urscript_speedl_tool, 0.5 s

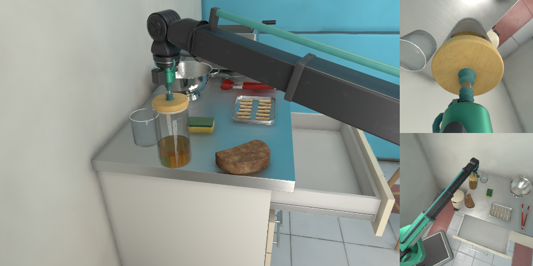R -96 326 759, -3 100 2, 66 4 -75, 0. Camera 1440, -2 50 87, 100 4 0

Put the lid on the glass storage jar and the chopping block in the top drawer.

speedl(in_tool([-0.001, 0.000, 0.007, 0.00, 0.00, 0.00]), a=5)
rq_move(255)
